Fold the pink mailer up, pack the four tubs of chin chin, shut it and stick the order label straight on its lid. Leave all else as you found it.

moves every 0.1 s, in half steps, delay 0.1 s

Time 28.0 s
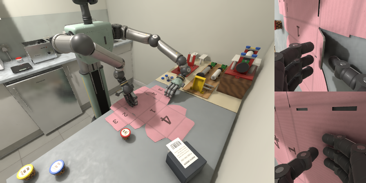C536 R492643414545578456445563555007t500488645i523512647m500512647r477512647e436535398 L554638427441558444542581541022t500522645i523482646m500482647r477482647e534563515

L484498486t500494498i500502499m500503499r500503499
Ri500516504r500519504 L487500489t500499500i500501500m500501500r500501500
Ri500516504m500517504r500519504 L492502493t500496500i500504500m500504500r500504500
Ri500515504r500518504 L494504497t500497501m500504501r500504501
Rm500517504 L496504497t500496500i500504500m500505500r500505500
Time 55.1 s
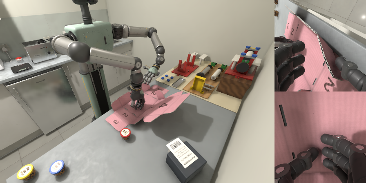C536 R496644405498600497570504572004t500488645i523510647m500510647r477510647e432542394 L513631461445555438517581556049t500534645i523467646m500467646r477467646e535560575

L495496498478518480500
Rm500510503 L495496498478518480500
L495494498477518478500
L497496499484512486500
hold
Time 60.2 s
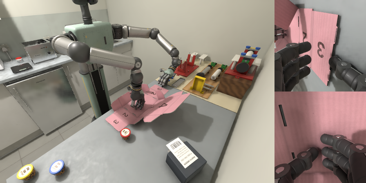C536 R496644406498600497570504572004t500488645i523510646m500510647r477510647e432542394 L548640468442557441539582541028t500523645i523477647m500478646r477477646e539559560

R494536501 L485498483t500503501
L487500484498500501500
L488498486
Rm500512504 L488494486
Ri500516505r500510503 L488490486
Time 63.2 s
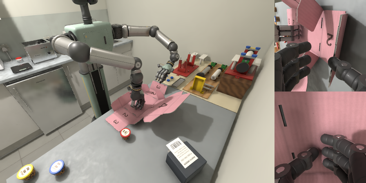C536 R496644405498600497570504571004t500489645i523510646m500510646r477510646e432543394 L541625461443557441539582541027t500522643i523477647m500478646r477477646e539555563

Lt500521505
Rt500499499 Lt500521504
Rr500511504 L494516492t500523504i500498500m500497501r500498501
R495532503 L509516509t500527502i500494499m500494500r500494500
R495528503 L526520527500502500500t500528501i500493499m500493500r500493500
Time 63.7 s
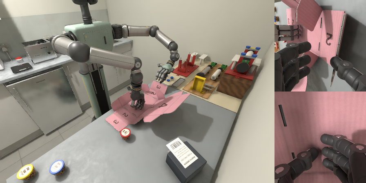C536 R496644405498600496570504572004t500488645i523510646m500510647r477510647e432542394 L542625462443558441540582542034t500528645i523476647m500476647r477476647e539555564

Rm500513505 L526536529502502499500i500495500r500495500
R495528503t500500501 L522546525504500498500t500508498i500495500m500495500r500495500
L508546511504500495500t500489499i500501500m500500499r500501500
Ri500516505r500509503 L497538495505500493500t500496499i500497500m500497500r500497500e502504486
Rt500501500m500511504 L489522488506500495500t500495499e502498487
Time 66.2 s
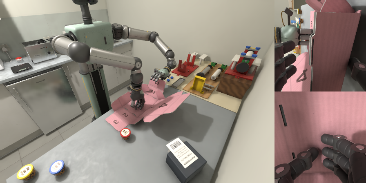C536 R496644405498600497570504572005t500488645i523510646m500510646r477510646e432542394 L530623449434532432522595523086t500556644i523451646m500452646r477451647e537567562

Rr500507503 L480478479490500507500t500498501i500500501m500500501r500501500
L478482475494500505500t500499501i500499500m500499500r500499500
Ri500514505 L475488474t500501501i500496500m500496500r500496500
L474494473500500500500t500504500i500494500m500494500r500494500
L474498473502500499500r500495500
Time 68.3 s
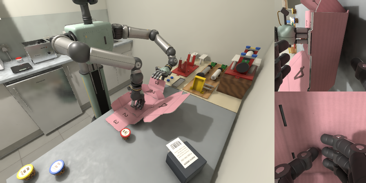C536 R496644405498600497570504572004t500488645i523510646m500510646r477510646e432542394 L534623453436540434528592528100t500560645i523442647m500443647r477442647e538563563

R489442510502500499500t500495500i500521505m500516504r500513503e489454497 L509410509518500486500t500506500i500494500m500494500r500494500
R477418499506500490500t500492500i500513500m500510500r500509500e453442470 L502400508520500483500t500509500i500491500m500491500r500491500
R457420482514500484500t500489500i500501496m500504497r500506498e418458446 L490412503521500480500t500509500i500489500m500489500r500490500
R444436466523498479500t500491500i500496496 L480434488524502476500t500508500r500492500
R441448456526498475500t500499500i500490497m500494498r500496498 L476454476527502474500
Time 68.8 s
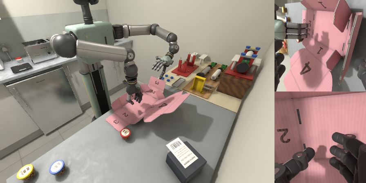C536 R491628404506600504569493572026t500480645i523527649m500523648r477522648e421532387 L535603454444559442540581543120t500569645i523431647m500431647r477431647e538550566

R450460456525498474500t500499500i500495499m500498499r500498499 L474468473527500474500e505446445
R462466461525498474500t500496500i500501499m500502499r500502499 L471476470527500474500
R473474469522498473500t500492500i500507500m500507500r500507500 L462494461527500474500
R481484472521498471500t500489500i500510500m500510500r500510500 L454510452527500474500
R485488472520498469500t500488500i500511500m500511500r500512500 L452518446527502474500
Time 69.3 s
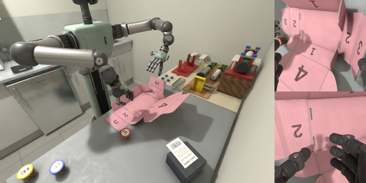C536 R480618394530592526562460568034t500474645i523525647m500525647r477525647e388535373 L527599446461584461557555561126t500573645i523429647m500429647r477429647e540537551

R485488472519498467500t500488500i500512500m500512500r500512500 L450520443527502474500
R485486472519498467500t500488500i500511500m500511500r500511500 L447528446526500475500
R481482472517496468500 L444538445526500475500e460462372
R465470480509496470500t500495500 L447554446526500475500e446466366
R452460487504498473500 L448568448525500474500e435488362
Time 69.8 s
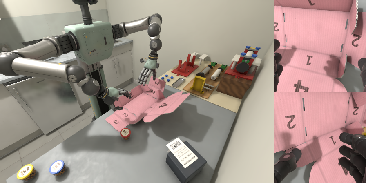C536 R476614386554573541544434561063t500459645i523540647m500540647r477540647e365544372 L514608431483597485567523571126t500573645i523429647m500429647r477429647e535528520

R465472493501500484500 L449578454522500477500e428504371
R488490502 L456584460518500482500e426518385
L475594474510500488500
L490600489
L496582502
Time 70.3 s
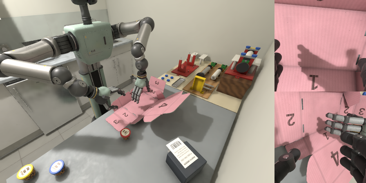C536 R470609384561567542537429560065t500458645i523540647m500540647r477540647e353545374 L504632420500600501569499573126t500573645i523429647m500429647r477429647e518530489

L497556504
R492498511 L496534502
R486498516 L496524502
R485498519 L497512504
R486498521 L496506509
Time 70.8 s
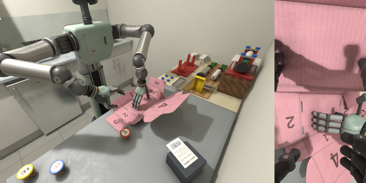C536 R469609386561568542537429560065t500458645i523540647m500540647r477540647e351546374 L504644420500600500569500573126t500573645i523429647m500429647r477429647e517540486

R489500522 L490506519
R488500520 L484504526i500501500
R486498521e488494502 L479504533r500501500
R486498521 L475504538m500501500
R488496520 L473504539t500499500i500501500
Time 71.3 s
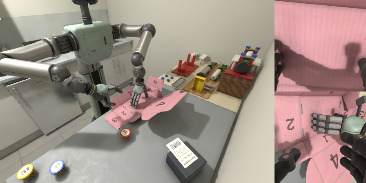C536 R465609391561568542537429560065t500458645i523540647m500540647r477540647e347546376 L500644424500600500569500573126t500573645i523428647m500429647r477428647e519540488

R488498520 L476504537r500501500e507496510
L484504526
Lt500499500m500501500
R499500503 L498504505
hold
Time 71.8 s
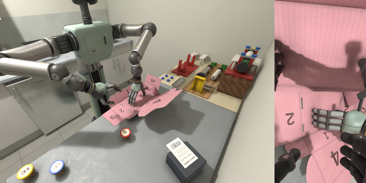C536 R463609394561568542537429560065t500458645i523540647m500540647r477540647e345546376 L496644430500600500569500573126t500573645i523428646m500429646r477429646e522539491

Li500502500
Lr500502500
R502498504 Lt500498501
R503498505 Li500501501
Lr500501501
hold
Lm500501501
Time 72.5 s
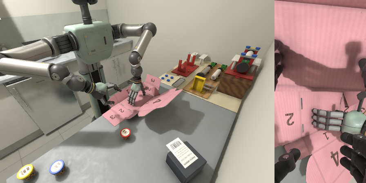C536 R463609394561568542537429560065t500458645i523540647m500540647r477540647e345546376 L496644430500600500569500573126t500573645i523429646m500429646r477429646e522539491

Li500502501
R501500502 L499498503t500495500i500505500m500505500r500505500
R503504496501498497500 L500486500t500494500r500506500
R503506494500498496500 L501480502i500505500m500505500
R504506495500500496500 L502486504t500496500i500505500m500505500r500505500
R504506495500500496500 L503494505t500497500i500505500m500505500r500505500
R506508495 L504496507i500505500m500505500r500505500
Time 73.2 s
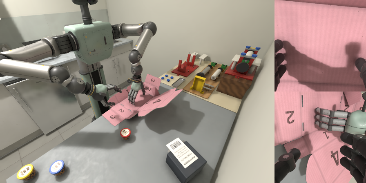C536 R464611393562566543535428560065t500458645i523540647m500540647r477540647e345546376 L497642430500600500569500573115t500567645i523435647m500435647r477435647e522537491

R506508495500500496500 L504498507t500497500i500505500m500505500r500505500
R504506495500498496500 L504500507t500497500i500505500m500505500r500505500
R503506494500498496500 L502498508t500496500i500505500m500505500r500505500
R503508494 L502498508502500499500t500496500i500505500m500505500r500505500
R504508495501500497500 L504498507t500496500i500505500m500505500r500505500
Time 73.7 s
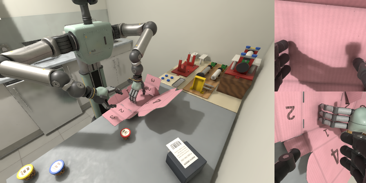C536 R466613390564563544531427560065t500458645i523540647m500540647r477540647e346548376 L498641431500600501569500573102t500563645i523443647m500443647r477443646e522537493

R506506495500500496500 L504498507t500496500i500505500m500505500r500505500
R505506493500500496500 L504498507t500496500i500505500m500505500r500505500
R504506495500500496500 L504498507t500496500i500505500m500505500r500505500
R504508495500498496500 L504498507t500495500i500505500m500505500r500505500
R503508494 L503498505t500495500i500505500m500505500r500505500
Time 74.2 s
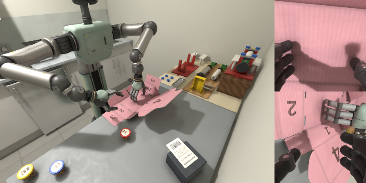C536 R467615388566561544529425560065t500458645i523540647m500540647r477540647e347549376 L499641432500600501569499573090t500557645i523450647m500450646r477450646e523537493

R504506495500500496500 L503498505t500495500i500505500m500505500r500505500
R506506495500500496500 L504498507501500497500t500495500i500505500m500505500r500505500
R503508494501500497500 L504498507t500495500i500505500m500505500r500505500
R504506495500500496500 L503498505t500495500i500505500m500505500r500505500
R504506495500498496500 L504498507t500495500i500505500m500505500r500505500
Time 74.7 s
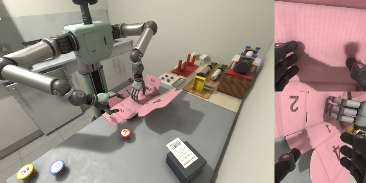C536 R469618386567558545526424560065t500458645i523540647m500540647r477540647e348550375 L500641433501600502569498573076t500551645i523457647m500457646r477457646e523536494

R505506493500498496500 L504498507t500495500i500505500m500505500r500505500
R505508493 L504498507t500495500i500505500m500505500r500505500
R504508495501500497500 L504498507t500496500i500505500m500505500r500505500
R504506495500500496500 L504498507502500499500t500495500i500505500m500505500r500505500
R504506495500500496500 L504498507t500495500i500505500m500505500r500505500
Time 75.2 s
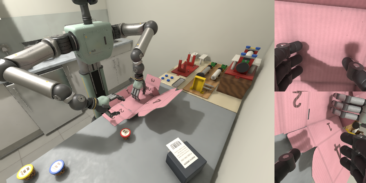C536 R470620383569556546522423560065t500458645i523540647m500540647r477540647e350552375 L501641434501600502569498573063t500545645i523464647m500464646r477464646e524536495

R506506495500500496500 L504498507t500495500i500505500m500505500r500505500
R507508496 L504498507t500495500i500505500m500505500r500505500
R505506497500498496500 L504498507t500495500i500505500m500505500r500505500
R505506497 L504498507t500495500i500505500m500505500r500505500
R504508495 L504498507t500495500i500505500m500505500r500505500
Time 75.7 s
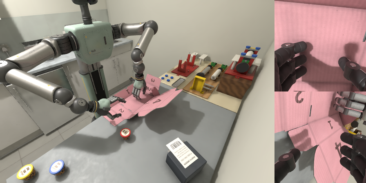C536 R472622381571553547519422560065t500458645i523540647m500540647r477540647e352554374 L502641435502600503569497573050t500539645i523471647m500471647r477471646e524536495

R505508497499500498500 L503498505t500495500i500505500m500505500r500505500
R508508498 L503498505502500499500t500495500i500505500m500505500r500505500
R508508498 L504498507t500495500i500505500m500505500r500505500
R505508497 L504498507t500494500i500505500m500505500r500505500
R505508497499500498500 L504498507t500494500i500505500m500505500r500505500
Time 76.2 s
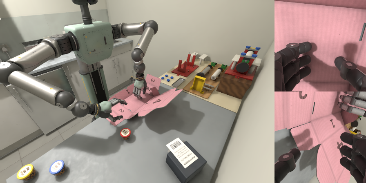C536 R474625380571552547517422560065t500458645i523540647m500540647r477540647e354555374 L503641436502600504569496573036t500532645i523478647m500478646r477478646e525536496

R506508499 L502498508t500494500i500505500m500505500r500505500
R507508501 L502498508t500494500i500505500m500505500r500505500
R509506500 L503498505t500494500i500505500m500505500r500505500
R508506498501500497500 L503498505t500494500i500505500m500505500r500505500
R506508499 L504498507501500497500t500494500i500505500m500505500r500504500
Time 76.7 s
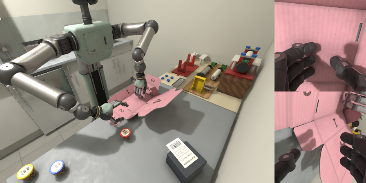C536 R475628379572552547517422560065t500458645i523540647m500540647r477540647e357557373 L504641438502600504569496573021t500524645i523485647m500485647r477486647e525536497

R506508499 L504498507t500494500r500503500
R508508498 L504498507t500494500i500502500
R508508498499500498500 L504498507t500494500
R506508499 L504498507t500494500
R506508499 L504498507t500493497i500504499m500504499r500504499
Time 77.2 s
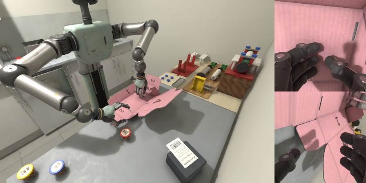C536 R478631377573550547515421560065t500458645i523540647m500540647r477540647e359559373 L505640439503600504568495573008t500516645i523490647m500490647r477490647e526535498

R507508501 L501502506t500498500i500500499m500500501r500501500
R507508501 L501506506502500499500t500499500i500499500m500499500r500499500
R506508499499500498500 L500512504
R508508498 L501516502
R508508498 L502520504
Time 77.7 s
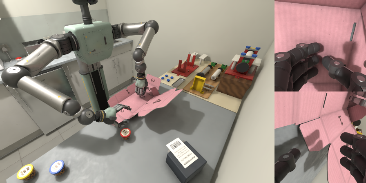C536 R479634376573550547515421560065t500458645i523540647m500540647r477540647e362560373 L505642440504600505568494573004t500512645i523490646m500490647r477490646e526536497

R508508498499498498500 L500522504
R504506500 L501522506m500499501r500499501
R503504501500500500500
hold
Li500498502m500498502r500498502
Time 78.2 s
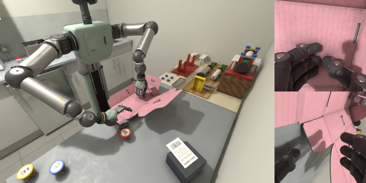C536 R481636376573549548513421560065t500458645i523540647m500540647r477540647e365562373 L505644439504600504568494573003t500512645i523491645m500491646r477491646e526538497

hold
Li500497502m500497502
Lt500498500r500497502
R503498501 L502524508i500496502m500496502
Lr500496502
R503498501 Li500495503m500495503r500496503
Re504494500
Lr500495503
R505498504 Li500494503m500494503
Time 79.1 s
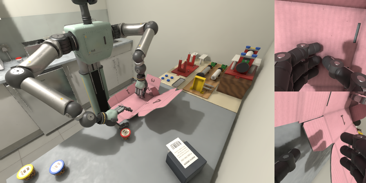C536 R481636376573549548513421560065t500458645i523540647m500540647r477540647e365561373 L505644439504600504568494573003t500512645i523492646m500492646r477492646e526538497

R507498521 Lt500497500
R511492539501502502500 Lr500494503
R513486547 Li500493503m500493503
R512480550 Lr500494503
R504476547 Li500493503m500493503r500493503
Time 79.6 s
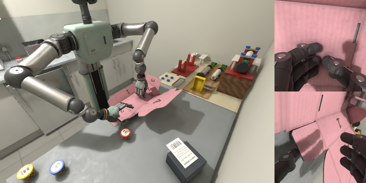C536 R483634383573549547514421560065t500458645i523540647m500540647r477540647e364561373 L505643439504600504568494573003t500512645i523491646m500491646r477491646e526537497

R497472547 Li500493503m500493503
R495474546 Lt500498499i500492503m500492503
R497476547
R504482547 Lr500493503
R514490549e510496497 Lr500492503
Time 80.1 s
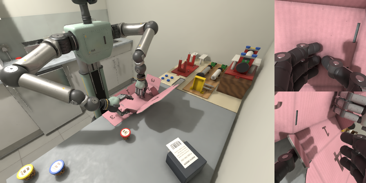C536 R482627395573549547514421560066t500457645i523540647m500540647r477540647e360559373 L505644439504600504568494573002t500511645i523491646m500491646r477491646e526537497

R523498549 Li500491503m500491503e496510493
R529502543 Li500491504
R536508538t500502499 Li500491504m500491504
R539516532 L501524506t500501500i500491504m500491504r500491504
R541520522 Li500490504m500490504
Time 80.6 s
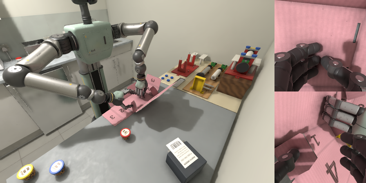C536 R489627407573549547514421560066t500457645i523540647m500540647r477540647e365560373 L505644439504600504568495573001t500510645i523491646m500491646r477491646e526537497

R539520509
R531518504 Lt500501500
R518514500
R494496497t500499501 Li500489504r500490504
R473478492 Lm500489504
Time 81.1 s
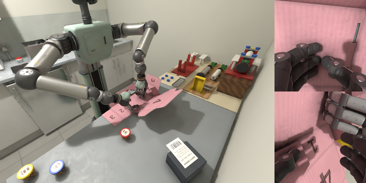C536 R497632410573549547514421560064t500459644i523540647m500540647r477540647e374564373 L505644439504600504569495573002t500511645i523491646m500491646r477491646e526537497

R461472486t500498501
R459474481
R461482473
R465488464
R467494463503498501500 Li500489504r500490504
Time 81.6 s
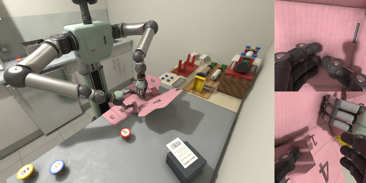C536 R487626405573549547514421560066t500457645i523540647m500540647r477540647e363560373 L505644439504600504568495573003t500511645i523490646m500490646r477490646e526537497

R461498468504498503500e474488502 Li500489504
R439504487507500510500e458484506 Li500489505m500489505
R418506507515500515500e441486513
R405508520515500517500
R403512526515500517500 Lr500490504
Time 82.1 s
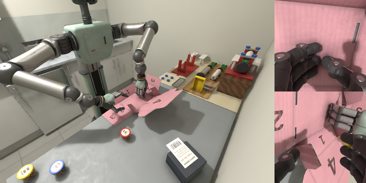C536 R472626399570550551519419555066t500457645i523540647m500540647r477540647e351556375 L506643439504600504568495573003t500511645i523490646m500490646r477490646e526537497

R408518536515500515500 L500526504
R414524547510500511500 Lm500489504
R419526556509498509500 Li500489504
R427526554506498508500
R457518534
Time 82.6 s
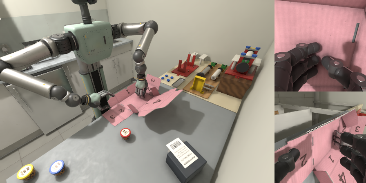C536 R446631410564552556529416545066t500457645i523540647m500540647r477540647e333555382 L506643439504600504568495573004t500511645i523490647m500490647r477490647e526537497

R489506513501500502500
hold
hold
hold
hold
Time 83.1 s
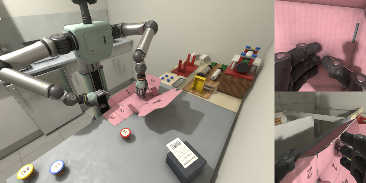C536 R441634415563553557531416544066t500457645i523540647m500540647r477540647e329555384 L506643439504600504568495573004t500511645i523490647m500490647r477490647e526537497

R502500499 Li500488504
R501502497
hold
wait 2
R526494511
R549486520
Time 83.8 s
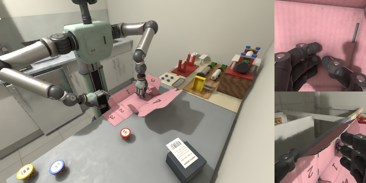C536 R440634414563553557531416544066t500457645i523540647m500540647r477540647e329555384 L506643439504600504568495573004t500511645i523490647m500490647r477490647e526537497

R555482519
R553480511e541496479 Lr500491504
R549480499e542498480
R552480491t500501500e541504483
R550486496e545504483
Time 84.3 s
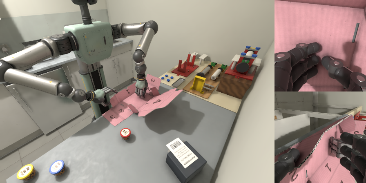C536 R454629417563553557531416544067t500456645i523540647m500540647r477540647e340556379 L506643439504600504568495573004t500511645i523490647m500490647r477490647e526537497

R552490500
R550496510
R548500518t500502499
R543504527
R537508537
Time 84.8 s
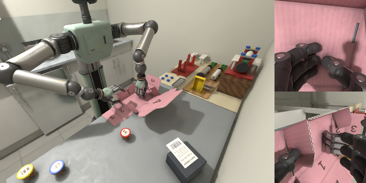C536 R467627418563553557531416544066t500457645i523540647m500540647r477540647e351557375 L506643439504600504569495573004t500511645i523490647m500490647r477490647e526536497

R528512544 Lm500488504
R520514546e533508494
R511514542e525508496
R502512535t500500501
R498508522t500499501
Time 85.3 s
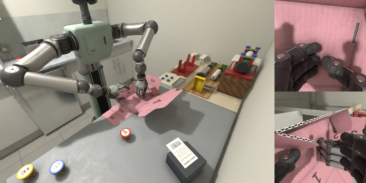C536 R474630429563553557531416544065t500458644i523540647m500540647r477540647e360560373 L506643439504600504569495573004t500511645i523490647m500490647r477490647e526537497

R498504505
R497492481
R495480460
R490478451
R482484453
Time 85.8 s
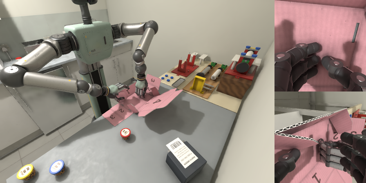C536 R473629427563553557530416544065t500458645i523540647m500540647r477540647e358560374 L506643439504600504569495573004t500511645i523490647m500490647r477490647e526537497

R471488461 Lr500491503
R463490468500498500500t500498500i500502500m500502500r500502500
R459488469t500495500i500506500m500506500r500506500
R459486469t500492500i500509500m500509500r500509500
R463482468t500489500i500511500m500511500r500511500
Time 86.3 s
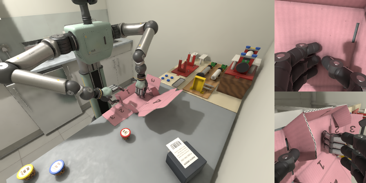C536 R464625416563553558530416544069t500456645i523542647m500542647r477542647e347556376 L506643439504600504568495573004t500511645i523490647m500490647r477490647e526537497

R467482467501500502500
R481486472507502505500
R492490477516506510500
R505496484523508513500
R514500488527510517500
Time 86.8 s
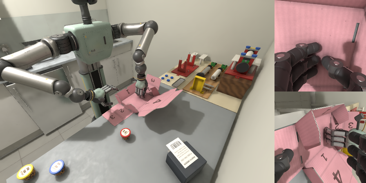C536 R456621408562551559534414539089t500446645i523553647m500553647r477553647e340554378 L506643439504600504568495573004t500511645i523490647m500490647r477490647e526537497

R520500490530510518500e528502490
R520500492530512518500
R520500492530512518500
R519502493530510518500
R518502491528510519500
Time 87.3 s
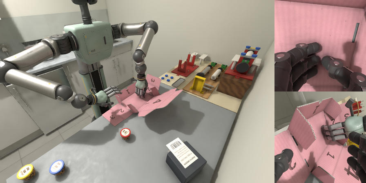C536 R460621405561544566551415510090t500446645i523553647m500553647r477553647e346556376 L506643439504600504568495573004t500511645i523490647m500490647r477490646e526537497

R520502492528512519500
R520502492530512518500
R519502493530512518500
R516502492530512518500
R519500493529512517500
